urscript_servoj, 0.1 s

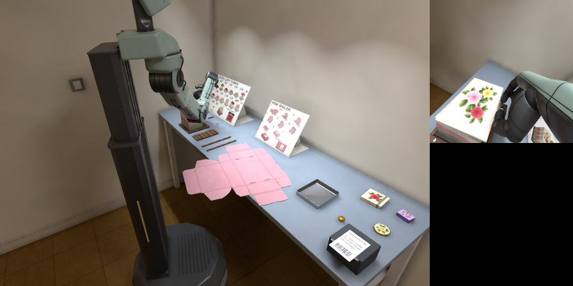R joints -66 41 74 32 -91 -34, 234 662 145, -16 -5 -99, -36 93 1, 10, tips 22 35 129, 24 75 131, 8 55 76, -14 51 68. Torso joints 628. Base. Camera 137 -1033 824, 10 86 -50, 99 -15 -5
servoj([-1.1506, 0.7080, 1.2963, 0.5563, -1.5907, -0.5979])
rq_move(233)
set_thumb([0.022, 0.035, 0.129])
set_index([0.024, 0.075, 0.131])
set_middle([0.008, 0.055, 0.076])
set_ring([-0.014, 0.051, 0.068])
set_torso([0.628])
set_base([0.000, 0.000, 0.0000])

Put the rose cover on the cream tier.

servoj([-1.1482, 0.7099, 1.2877, 0.5643, -1.5899, -0.6002])
rq_move(255)
set_thumb([0.023, 0.043, 0.125])
set_index([0.026, 0.065, 0.126])
set_middle([0.008, 0.054, 0.076])
set_ring([-0.013, 0.051, 0.068])
